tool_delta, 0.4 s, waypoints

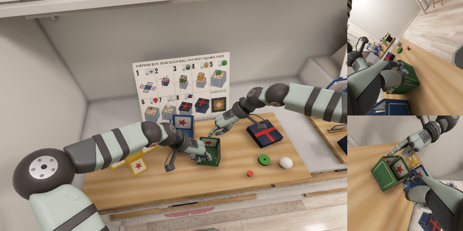R 164 619 383, 1 100 1, -99 1 -11, 0, tips 28 65 80, 24 92 102, 4 34 54, -8 32 49. L 51 620 272, 1 100 0, -99 1 -12, 0, tips 28 -66 79, 24 -92 102, 5 -34 54, -9 -31 49. Base. Camera 715, -4 79 61, 100 5 0

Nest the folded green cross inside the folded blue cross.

R498500477t500500500i500499500m500500500r500500501 L503501477t500500500m500501500r500499500
